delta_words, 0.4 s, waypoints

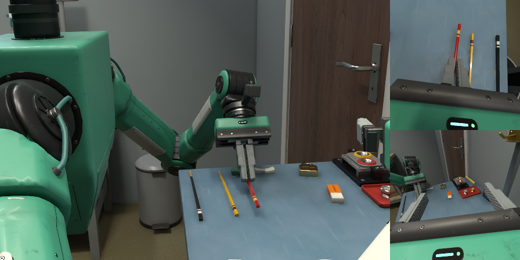R 251 140 456, 23 12 97, 97 -7 -22, 110. L 96 329 775, 5 73 -68, -100 1 -6, 4. Camera 369, -1 29 96, 100 3 0

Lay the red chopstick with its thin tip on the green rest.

R right 0 tipaway 0 L right 3 down 15 away 1 tipaway 0 close 4
